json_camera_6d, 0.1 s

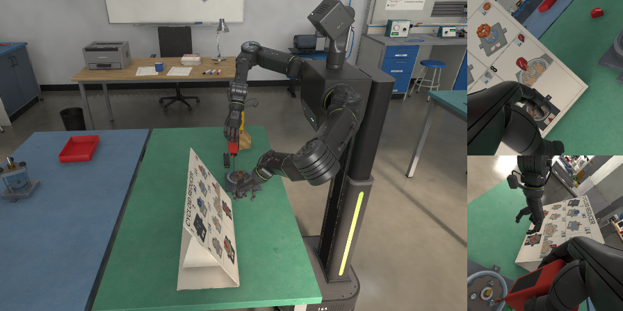R 8 -72 1340, -6 85 52, -17 50 -85, 36, tips 13 9 105, 19 58 105, 3 58 105, -10 57 102, -23 54 92. L 44 163 1220, 0 86 52, 99 5 -9, 42, tips 12 -12 104, 20 -67 105, 5 -67 105, -8 -34 55, -18 -33 50. Base. Camera 854, 0 -86 -51
{"right": {"position": [0.008, -0.072, 1.340], "rotation": [0.984, 0.137, -0.112, -0.166, 0.502, -0.849], "gripper": 0.036, "thumb": [0.013, 0.009, 0.105], "index": [0.019, 0.058, 0.105], "middle": [0.003, 0.058, 0.105], "ring": [-0.010, 0.057, 0.102], "little": [-0.023, 0.054, 0.092]}, "left": {"position": [0.044, 0.163, 1.220], "rotation": [0.106, -0.513, 0.852, 0.994, 0.053, -0.092], "gripper": 0.042, "thumb": [0.012, -0.012, 0.104], "index": [0.020, -0.067, 0.105], "middle": [0.005, -0.067, 0.105], "ring": [-0.008, -0.034, 0.055], "little": [-0.018, -0.033, 0.050]}, "base": [0.000, 0.000, 0.000]}

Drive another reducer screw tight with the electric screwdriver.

{"right": {"position": [0.007, -0.075, 1.342], "rotation": [0.984, 0.138, -0.112, -0.167, 0.501, -0.849], "gripper": 0.021, "thumb": [0.014, 0.045, 0.096], "index": [0.018, 0.040, 0.099], "middle": [0.003, 0.048, 0.101], "ring": [-0.010, 0.052, 0.100], "little": [-0.023, 0.054, 0.092]}, "left": {"position": [0.044, 0.163, 1.220], "rotation": [0.106, -0.512, 0.852, 0.994, 0.054, -0.092], "gripper": 0.042, "thumb": [0.012, -0.012, 0.104], "index": [0.020, -0.067, 0.105], "middle": [0.005, -0.066, 0.105], "ring": [-0.008, -0.034, 0.055], "little": [-0.017, -0.033, 0.050]}, "base": [0.000, 0.000, 0.000]}
